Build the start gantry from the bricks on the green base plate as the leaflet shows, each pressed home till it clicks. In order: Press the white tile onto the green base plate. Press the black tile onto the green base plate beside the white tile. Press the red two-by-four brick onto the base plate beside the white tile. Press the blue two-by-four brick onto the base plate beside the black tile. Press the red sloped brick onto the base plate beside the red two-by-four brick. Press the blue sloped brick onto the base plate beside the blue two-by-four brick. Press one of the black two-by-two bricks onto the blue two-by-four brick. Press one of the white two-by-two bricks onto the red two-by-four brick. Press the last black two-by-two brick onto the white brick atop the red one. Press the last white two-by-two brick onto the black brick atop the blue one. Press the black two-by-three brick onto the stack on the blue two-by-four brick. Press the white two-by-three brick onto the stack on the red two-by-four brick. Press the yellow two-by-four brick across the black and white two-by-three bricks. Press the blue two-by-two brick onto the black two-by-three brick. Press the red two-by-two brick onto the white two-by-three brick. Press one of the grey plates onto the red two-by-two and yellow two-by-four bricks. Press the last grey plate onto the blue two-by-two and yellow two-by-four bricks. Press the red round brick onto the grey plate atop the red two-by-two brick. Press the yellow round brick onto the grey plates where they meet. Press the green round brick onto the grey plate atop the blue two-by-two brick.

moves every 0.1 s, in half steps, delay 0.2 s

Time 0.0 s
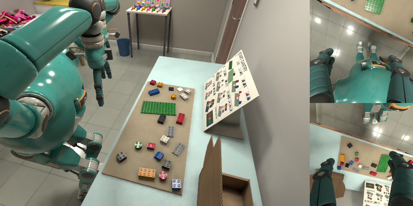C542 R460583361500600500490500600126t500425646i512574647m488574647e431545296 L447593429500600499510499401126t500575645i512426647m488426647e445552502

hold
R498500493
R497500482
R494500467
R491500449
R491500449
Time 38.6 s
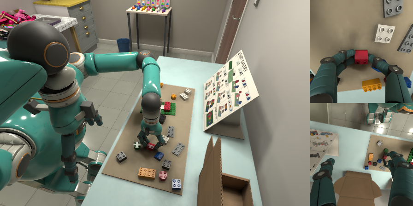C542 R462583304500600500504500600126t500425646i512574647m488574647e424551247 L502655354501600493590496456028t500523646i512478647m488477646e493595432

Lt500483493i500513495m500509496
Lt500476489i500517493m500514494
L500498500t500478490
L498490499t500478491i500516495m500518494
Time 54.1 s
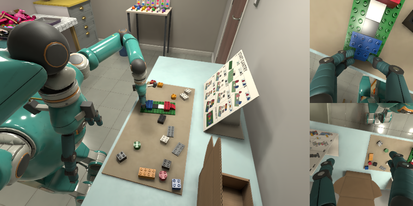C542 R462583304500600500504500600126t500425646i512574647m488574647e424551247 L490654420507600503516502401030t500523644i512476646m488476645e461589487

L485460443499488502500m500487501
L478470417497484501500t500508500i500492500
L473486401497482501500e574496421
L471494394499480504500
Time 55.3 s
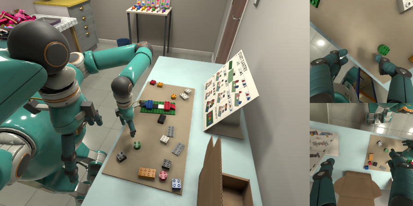C542 R462583305500600500504500600126t500425646i512574647m488574647e424551247 L476645365502600502550501413065t500542645i512459646m488459646e491587439

L477514408499484502500
L484516434497488501500
L490516461497492501500
L497510484
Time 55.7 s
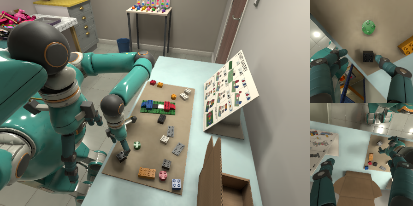C542 R462583304500600500504500600126t500425646i512574647m488574647e424551247 L470648344500600502561502420065t500542645i512459646m488459646e493589416

hold
hold
hold
L501510496500498500500t500491500i500509500m500508500
L504522493500496500500t500488500i500512500m500512500
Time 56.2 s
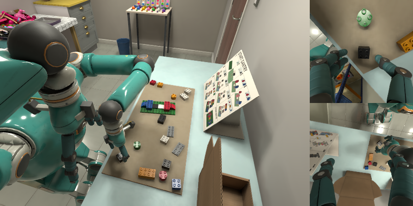C542 R462583304500600500504500600126t500425646i512574647m488574647e424551247 L469650341499600501563501422065t500542645i512459646m488459646e492590411

L504526493t500488500i500512500m500512500
L503522497t500489500i500512500m500512500
L501512498t500489500i500511500m500512500
L500504500t500489500i500511500m500512500
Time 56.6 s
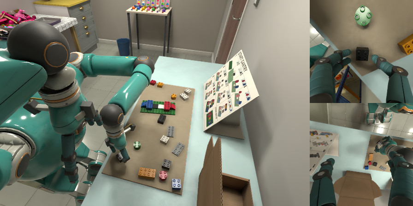C542 R462583304500600500504500600126t500425646i512574647m488574647e424551247 L470653340499600501564501423045t500531645i512469646m488469647e492592410

Lt500495499i500503499m500504499
Lt500488495i500509497m500509496
Lt500479491i500515495m500515494
Lt500478491i500516494m500517494
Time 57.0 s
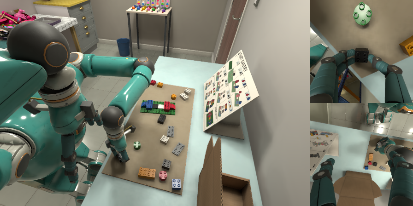C542 R462583304500600500504500600126t500425646i512574647m488574647e424551247 L470655340499600501564501423028t500523646i512478647m488478647e492593410

L500498500t500478491i500518494m500518494
L501486503
L503472509500502500500
L513464538500510500500
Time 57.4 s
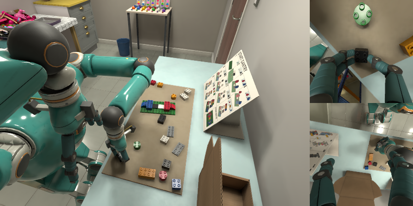C542 R462583304500600500504500600126t500425646i512574647m488574647e424551247 L470655340499600501564501423026t500521645i512478646m488478646e492593410

L524464569500520500500
L532468588500526500500
L535476600502528501500
L536484602502530501500
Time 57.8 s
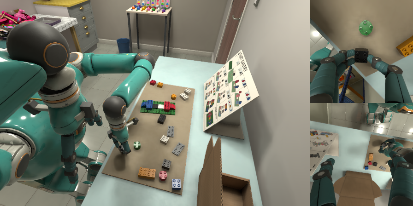C542 R462583304500600500504500600126t500425646i512574647m488574647e424551247 L473648347499600501558501419025t500521645i512479646m488478646e493590419

L538490603502530501500e480494607
L538492603502530501500e472492606
L538494605502530501500
L536498604502530501500
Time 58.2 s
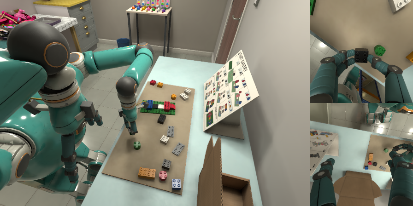C542 R462583304500600500504500600126t500425646i512574647m488574647e424551247 L481644369500600501539501408025t500521645i512479646m488478646e491588442

L536500602500530500500
L538502603502530501500
L538504603502530501500
L536508598502528501500e438492574
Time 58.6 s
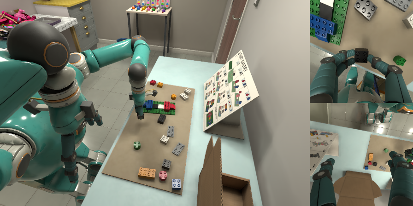C542 R462583304500600500504500600126t500425646i512574647m488574647e424551247 L489643392500600502518502402025t500521645i512479646m488479646e481589465

L532510588502526501500e445494560
L525508567502520501500e459500541
L516508541500514500500e476502522
L509508518
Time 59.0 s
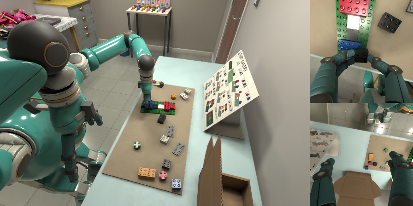C542 R462583305500600500504500600126t500425646i512574647m488574647e424551247 L496645413500600503497503400025t500521645i512479646m488479646e469588481

L503506505
hold
hold
hold
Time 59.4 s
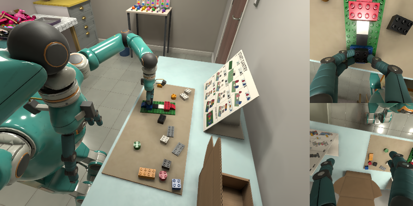C542 R462583304500600500504500600126t500425646i512574647m488574647e424551247 L498646419500600503491503400025t500521645i512479646m488479646e465589484

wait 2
L500502500501500498500
L501504503501502496500
L501504503
L500504500
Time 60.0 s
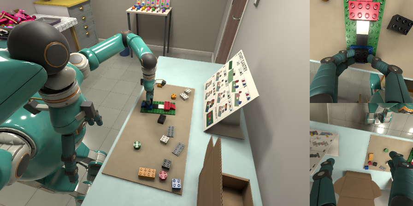C542 R462583304500600500504500600126t500425646i512574647m488574647e424551247 L498647419501600503491503400025t500521645i512479646m488479646e465589484

L498506499
L500508500
L500512500
L499516502
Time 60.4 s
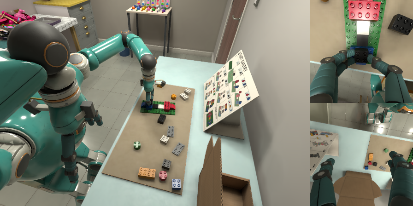C542 R462583304500600500504500600126t500425646i512574647m488574647e424551247 L498648419502600504490504401025t500521645i512479646m488479646e465589484

L499522502
L499522502
L499522502
hold
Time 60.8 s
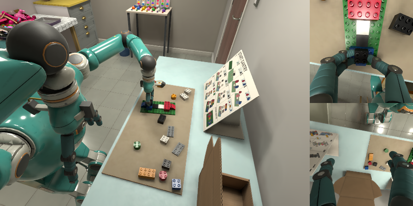C542 R462583304500600500504500600126t500425646i512574647m488574647e424551247 L498649419503600503490504401025t500521644i512478646m488478646e465590484

hold
L499510502t500489497i500509498m500509498
L499502502t500501500i500501500m500501500
L499500502499500502500t500501500i500499500m500499500
L499498502t500502500i500497500m500497500
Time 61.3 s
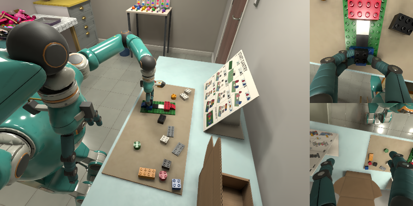C542 R462583304500600500504500600126t500425646i512574647m488574647e424551247 L498649419502600504490504401026t500521644i512478646m488478646e465590484

L499486502t500503500i500496500m500496500
L505474504500498500500t500508500i500492500m500492500
L529464516500490500500t500517500i500485500m500485500
L555464531500478500500t500515501i500486500m500486500
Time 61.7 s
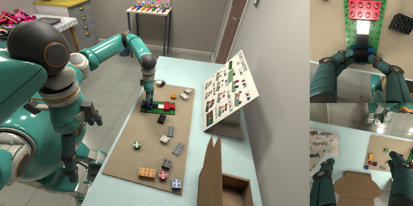C542 R462583304500600500504500600126t500425646i512574647m488574647e424551247 L498647420502600503491503401033t500525645i512475646m488475646e464589484

L576478544498470499500
L589492550498466499500e506496494
L594500554498464499500t500502500
L594504554498464499500
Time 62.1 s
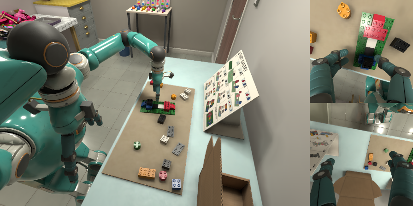C542 R462583304500600500504500600126t500425646i512574647m488574647e424551247 L511641427501600503508502400063t500540646i512461646m488461646e464588484

L592510553500462500500
L594512554500462500500
L593516551501464498500
L592518553501464498500
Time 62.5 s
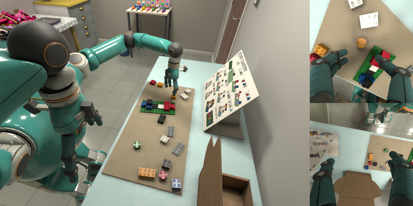C542 R462583304500600500504500600126t500425646i512574647m488574647e424551247 L531642439500600501535501407065t500542645i512460646m488460646e469589480

L589520550501466498500
L580522545501468498500
L559520532501478498500
L536516518501488498500
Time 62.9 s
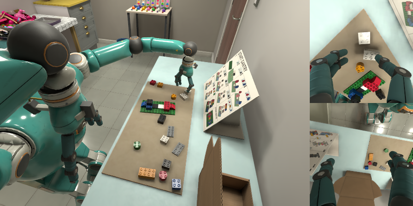C542 R462583305500600500504500600126t500425646i512574647m488574647e424551247 L550646451499600501559501419065t500542645i512460646m488460646e478593471

L517510507501494498500
hold
hold
hold
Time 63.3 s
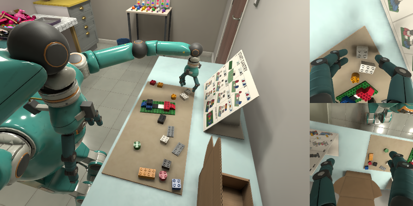C542 R462583304500600500504500600126t500425646i512574647m488574647e424551247 L556649454499600500566501425065t500542645i512460646m488460646e483595463

L499512497t500496500i500504500m500504500
L499524496t500488500i500512500m500512500
L499528496t500488500m500512500
L501524496t500488500i500512500m500512500
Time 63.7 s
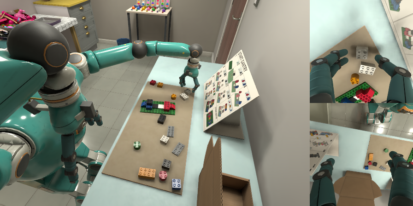C542 R462583304500600500504500600126t500425646i512574647m488574647e424551247 L556651454499600501566501425061t500540646i512461646m488461646e483595463

L501516498t500488500i500512500m500512500
Lt500488500i500512500m500512500
Lt500497499i500502500m500502500
Lt500490497i500507498m500507498
